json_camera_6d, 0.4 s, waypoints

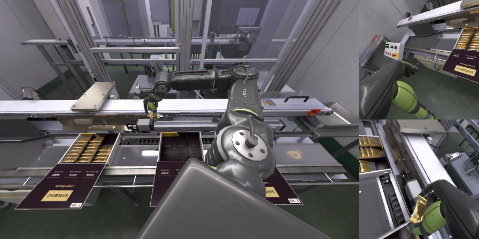R -151 -18 633, -4 86 51, -66 -41 63, 44, tips 15 7 124, 15 88 125, 6 44 68, -10 41 61, -21 40 55. L -497 224 152, 0 71 71, 83 40 -40, 96, tips 15 12 123, 21 -106 124, 4 -106 125, -13 -107 122, -28 -104 102. Base. Head -56 45. Camera 626, 0 -71 -71
{"right": {"position": [-0.151, -0.018, 0.633], "rotation": [-0.752, 0.313, -0.580, -0.658, -0.407, 0.634], "gripper": 0.044, "thumb": [0.015, 0.007, 0.124], "index": [0.015, 0.088, 0.125], "middle": [0.006, 0.044, 0.068], "ring": [-0.010, 0.041, 0.061], "little": [-0.021, 0.040, 0.055]}, "left": {"position": [-0.497, 0.224, 0.152], "rotation": [0.560, -0.586, 0.585, 0.828, 0.396, -0.397], "gripper": 0.096, "thumb": [0.015, 0.012, 0.123], "index": [0.021, -0.106, 0.124], "middle": [0.004, -0.106, 0.125], "ring": [-0.013, -0.107, 0.122], "little": [-0.028, -0.104, 0.102]}, "base": [0.000, 0.000, 0.000], "head": [-0.976, 0.785]}

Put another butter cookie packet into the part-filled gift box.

{"right": {"position": [-0.256, 0.029, 0.607], "rotation": [-0.362, 0.384, -0.849, -0.932, -0.165, 0.323], "gripper": 0.029, "thumb": [0.015, 0.012, 0.124], "index": [0.015, 0.084, 0.125], "middle": [0.006, 0.044, 0.069], "ring": [-0.010, 0.041, 0.061], "little": [-0.021, 0.040, 0.056]}, "left": {"position": [-0.497, 0.224, 0.152], "rotation": [0.561, -0.587, 0.584, 0.828, 0.396, -0.397], "gripper": 0.096, "thumb": [0.015, 0.012, 0.123], "index": [0.021, -0.106, 0.124], "middle": [0.004, -0.106, 0.125], "ring": [-0.013, -0.107, 0.122], "little": [-0.028, -0.104, 0.102]}, "base": [0.000, 0.000, 0.000], "head": [-0.973, 0.785]}
